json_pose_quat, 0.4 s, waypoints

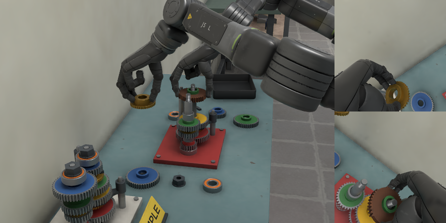R 522 5 981, 0 0 -100, 100 0 0, 66, tips 15 6 125, 24 87 125, 5 87 126, -9 40 57, -21 40 52. L 603 207 1047, 0 0 -100, -100 0 0, 30, tips 14 -24 124, 24 -69 126, 5 -68 125, -10 -43 56, -22 -42 51. Base. Camera 326 1105 1435, 22 -88 -42, -97 -23 -2
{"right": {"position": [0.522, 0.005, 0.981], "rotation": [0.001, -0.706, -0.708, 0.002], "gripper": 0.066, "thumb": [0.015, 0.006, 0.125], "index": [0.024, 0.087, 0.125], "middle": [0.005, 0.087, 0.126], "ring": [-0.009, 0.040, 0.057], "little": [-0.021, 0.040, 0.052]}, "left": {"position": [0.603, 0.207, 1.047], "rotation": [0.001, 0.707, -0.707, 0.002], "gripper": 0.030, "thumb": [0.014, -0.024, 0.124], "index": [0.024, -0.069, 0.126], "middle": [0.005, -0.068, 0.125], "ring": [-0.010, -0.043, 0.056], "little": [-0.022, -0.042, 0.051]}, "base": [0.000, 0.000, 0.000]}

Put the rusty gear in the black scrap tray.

{"right": {"position": [0.518, -0.010, 1.037], "rotation": [-0.001, -0.711, -0.703, 0.000], "gripper": 0.052, "thumb": [0.019, 0.055, 0.113], "index": [0.022, 0.061, 0.122], "middle": [0.005, 0.062, 0.119], "ring": [-0.010, 0.041, 0.056], "little": [-0.021, 0.040, 0.051]}, "left": {"position": [0.602, 0.207, 1.048], "gripper": 0.015, "thumb": [0.016, -0.047, 0.117], "index": [0.022, -0.057, 0.122], "middle": [0.005, -0.058, 0.122], "little": [-0.021, -0.042, 0.050]}}
